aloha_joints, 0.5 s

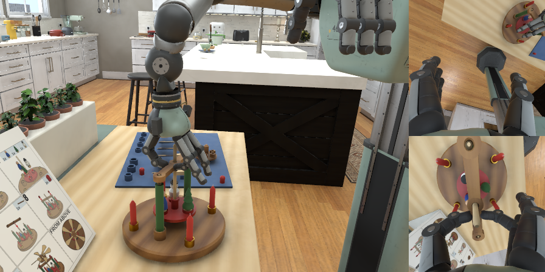R joints 95 0 -115 69 -67 17 18, 565 21 172, -6 4 -100, -80 60 7, 12, tips 0 -17 128, 23 78 145, 0 13 130, -23 84 143. L joints 161 47 -138 121 -79 42 -121, 418 301 479, 0 0 -100, 0 -100 0, 126, tips 0 76 145, 23 -74 147, 0 -74 147, -23 -74 147. Torso joints 825. Base. Camera 683 680 493, -26 -90 -34, -96 27 3
[2.815, 0.817, -2.414, 2.115, -1.371, 0.731, -2.120, 1.00, 0.000, 0.076, 0.145, 0.023, -0.074, 0.147, 0.000, -0.074, 0.147, -0.023, -0.074, 0.147, 1.660, 0.007, -2.010, 1.210, -1.170, 0.298, 0.306, 0.10, 0.000, -0.017, 0.128, 0.023, 0.078, 0.145, 0.000, 0.013, 0.130, -0.023, 0.084, 0.143, 0.825, 0.000, 0.000, 0.000]

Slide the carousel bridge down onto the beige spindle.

[2.815, 0.817, -2.414, 2.114, -1.371, 0.731, -2.120, 1.00, 0.000, 0.076, 0.145, 0.023, -0.074, 0.147, 0.000, -0.074, 0.147, -0.023, -0.074, 0.147, 1.641, 0.003, -2.021, 1.194, -1.158, 0.291, 0.296, 0.08, 0.000, -0.018, 0.128, 0.023, 0.078, 0.145, 0.000, 0.013, 0.131, -0.023, 0.083, 0.143, 0.824, 0.000, 0.000, 0.000]
